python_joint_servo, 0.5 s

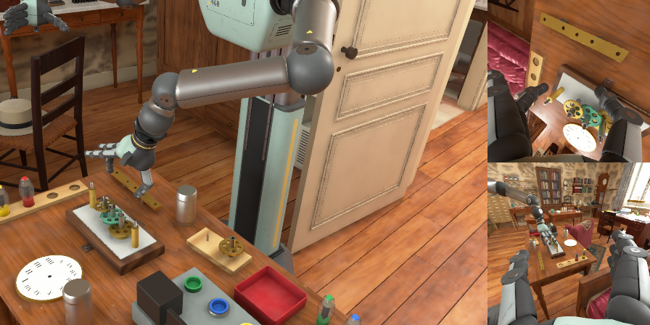R joints 5 59 12 91 -65 46 122, 536 -347 357, 41 91 -7, 91 -40 8, 126, tips 0 -75 145, 23 74 147, 0 74 147, -23 74 147. L joints 77 43 -96 93 -52 2 65, 564 120 111, 10 -44 -89, -28 85 -45, 74, tips 0 52 145, 23 -99 132, 0 -40 146, -23 -101 130. Torso joints 816. Base. Camera 1090 978 791, -64 -57 -52, -71 70 10
right.servo_j([0.085, 1.037, 0.213, 1.590, -1.137, 0.811, 2.121])
right.gripper.move(0.126)
right.move_thumb(0.000, -0.075, 0.145)
right.move_index(0.023, 0.074, 0.147)
right.move_middle(0.000, 0.074, 0.147)
right.move_ring(-0.023, 0.074, 0.147)
left.servo_j([1.336, 0.755, -1.669, 1.632, -0.906, 0.043, 1.141])
left.gripper.move(0.074)
left.move_thumb(0.000, 0.052, 0.145)
left.move_index(0.023, -0.099, 0.132)
left.move_middle(0.000, -0.040, 0.146)
left.move_ring(-0.023, -0.101, 0.130)
torso.move(0.816)
base.move(0.000, 0.000, 0.000)

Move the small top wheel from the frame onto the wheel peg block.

left.servo_j([1.155, 0.853, -1.451, 1.498, -0.815, 0.223, 1.881])
left.gripper.move(0.044)
left.move_thumb(0.000, 0.036, 0.145)
left.move_index(0.023, -0.102, 0.129)
left.move_middle(0.000, -0.025, 0.147)
left.move_ring(-0.023, -0.103, 0.129)
